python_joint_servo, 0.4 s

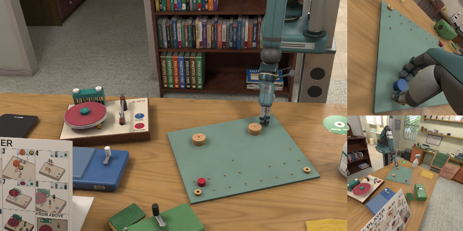R joints -85 42 125 -24 0, 91 485 26, 0 0 -100, 9 100 0, 33, tips 15 23 125, 24 71 125, 6 71 125. Torso joints 624. Base. Camera 50 1767 924, 25 -78 -57, -96 -26 -6
arm.servo_j([-1.475, 0.741, 2.179, -0.426, -0.001])
arm.gripper.move(0.033)
arm.move_thumb(0.015, 0.023, 0.125)
arm.move_index(0.024, 0.071, 0.125)
arm.move_middle(0.006, 0.071, 0.125)
torso.move(0.624)
base.move(0.000, 0.000, 0.000)

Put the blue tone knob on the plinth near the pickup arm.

arm.servo_j([-1.475, 0.742, 2.180, -0.428, -0.001])
arm.gripper.move(0.023)
arm.move_thumb(0.015, 0.029, 0.125)
arm.move_index(0.024, 0.067, 0.125)
arm.move_middle(0.006, 0.067, 0.125)
